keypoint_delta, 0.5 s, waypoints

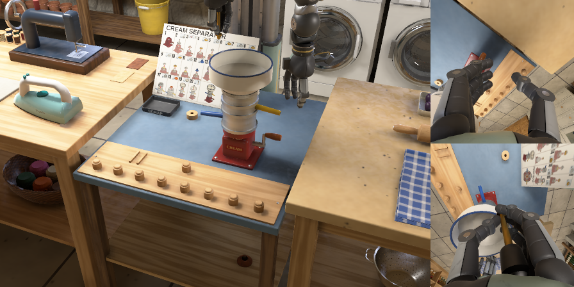R 6 586 1466, 6 99 13, 45 -14 88, 5, tips 0 -11 144, 23 -2 144, 0 11 147, -23 1 144. L 239 714 1241, 0 100 1, 15 1 -99, 34, tips 0 26 145, 23 -25 147, 0 -25 147, -23 -25 147. Base. Camera 1010, 0 58 82, 100 1 0

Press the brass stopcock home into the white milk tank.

R551497424502499504498500496t500508497i500500500m500487495r500499500 L500500500500500504501500495t500500500i500500500m500500500r500500499 B500500500
